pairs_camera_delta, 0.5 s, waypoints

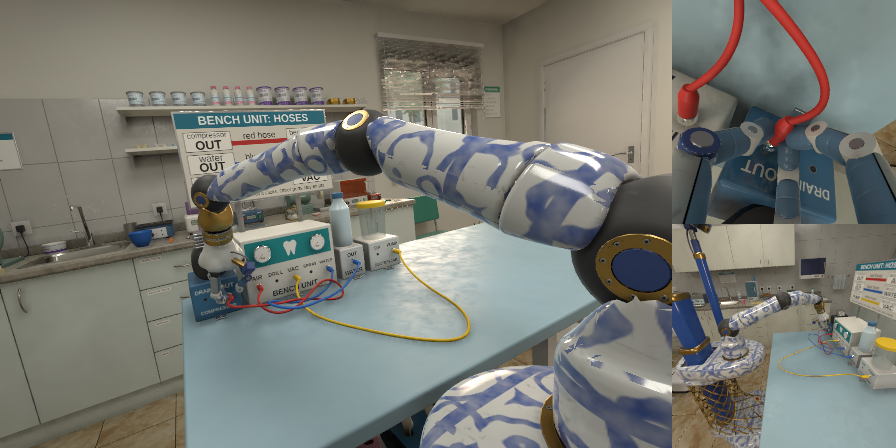R -251 165 716, -4 89 45, -91 16 -39, 6, tips 0 -17 146, 7 7 142, -3 7 144. Base. Camera 299, -12 -98 -16

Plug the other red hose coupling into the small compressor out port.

position x=+14 y=+0 z=-25 rotation rx=-5.7 ry=-3.5 rz=+11.2 grip=+4 thumb thumb_x=+0 thumb_y=-2 thumb_z=+0 index index_x=+1 index_y=+1 index_z=+0 middle middle_x=-2 middle_y=+1 middle_z=+0 | base forward=+0 left=+0 turn_left=+0.0
